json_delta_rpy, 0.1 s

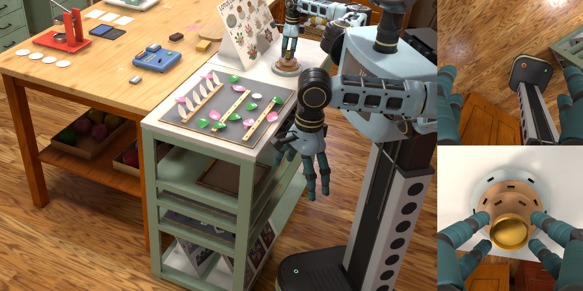R 23 -713 946, 0 0 -100, -48 -88 0, 43, tips 19 -29 131, 19 30 131, -19 30 131, -19 -30 130. L 430 348 1190, 0 0 -100, 24 -97 0, 112, tips 19 66 131, 19 -66 131, -19 -66 131, -19 66 131. Base. Camera 855 1163 1918, -22 -78 -59, -97 25 3

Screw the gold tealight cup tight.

{"right": {"position": {"x": 0.0, "y": -0.3, "z": -0.4}, "rotation": {"roll": -0.1, "pitch": 0.0, "yaw": 11.2}}}
